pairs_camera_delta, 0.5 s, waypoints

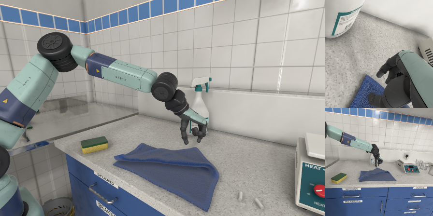R 114 121 633, 1 97 23, 95 -8 29, 20, tips 15 22 124, 15 72 125, 6 44 74, -10 40 66, -22 39 59. Camera 1202, -1 -97 -23

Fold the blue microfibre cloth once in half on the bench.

position x=+0 y=+30 z=+12 rotation rx=+0.0 ry=+2.7 rz=+0.1 grip=-1 thumb thumb_x=+0 thumb_y=+0 thumb_z=+0 index index_x=+0 index_y=+0 index_z=+0 middle middle_x=+0 middle_y=+0 middle_z=-1 ring ring_x=+0 ring_y=+0 ring_z=+0 little little_x=+1 little_y=+0 little_z=+0
